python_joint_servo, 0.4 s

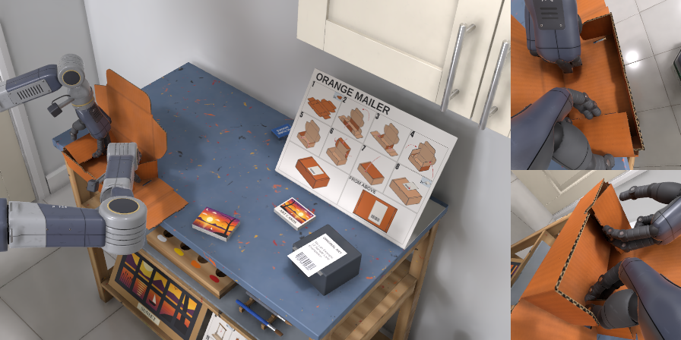R joints 35 78 -103 78 84 -30 -40, 593 -70 801, 40 -7 -91, 23 97 3, 0, tips 17 38 125, 23 52 126, 6 49 123, -10 43 56, -22 42 51. L joints 9 66 -52 58 52 -97 -35, 562 85 848, -12 47 -88, -30 82 48, 60, tips 15 -10 125, 24 -83 125, 7 -87 126, -10 -40 66, -22 -39 60. Torso joints 506. Base. Camera -202 -1172 2039, 56 48 -68, 65 -76 0
right.servo_j([0.602, 1.363, -1.802, 1.369, 1.461, -0.531, -0.698])
right.gripper.move(0.000)
right.move_thumb(0.017, 0.038, 0.125)
right.move_index(0.023, 0.052, 0.126)
right.move_middle(0.006, 0.049, 0.123)
right.move_ring(-0.010, 0.043, 0.056)
right.move_little(-0.022, 0.042, 0.051)
left.servo_j([0.151, 1.153, -0.914, 1.017, 0.900, -1.696, -0.614])
left.gripper.move(0.060)
left.move_thumb(0.015, -0.010, 0.125)
left.move_index(0.024, -0.083, 0.125)
left.move_middle(0.007, -0.087, 0.126)
left.move_ring(-0.010, -0.040, 0.066)
left.move_little(-0.022, -0.039, 0.060)
torso.move(0.506)
base.move(0.000, 0.000, 0.000)

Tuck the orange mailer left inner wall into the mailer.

right.servo_j([0.591, 1.345, -1.814, 1.338, 1.463, -0.531, -0.722])
right.move_thumb(0.016, 0.056, 0.119)
right.move_index(0.021, 0.044, 0.123)
right.move_middle(0.006, 0.047, 0.123)
right.move_ring(-0.011, 0.042, 0.056)
right.move_little(-0.021, 0.041, 0.051)
left.servo_j([0.230, 1.049, -0.919, 1.228, 0.764, -1.627, -0.350])
left.gripper.move(0.047)
left.move_middle(0.005, -0.078, 0.125)
left.move_ring(-0.010, -0.040, 0.065)
left.move_little(-0.021, -0.039, 0.059)
